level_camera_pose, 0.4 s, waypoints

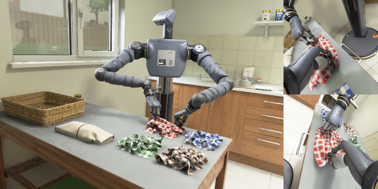R 104 416 1298, 0 100 0, 50 0 -86, 0, tips 12 42 122, 24 48 125, 6 59 122, -10 42 56, -22 42 51. L 253 448 1208, 0 100 0, 71 0 -70, 0, tips 21 -60 120, 23 -68 125, 5 -34 115, -10 -40 59, -21 -40 54. Base. Camera 463, 1 21 98, 100 -4 0
R526604574500600500550500414000t500500500i500500500m500500500r500500500l500500500 L563612552500600500571500430000t500500500i500500500m500500500r500500500l500500500 B500500500

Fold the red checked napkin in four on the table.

Rt508532482i493480490m499491495 L564612552500600500571499430000t500475484i498519495m500500501r500499498l500499498
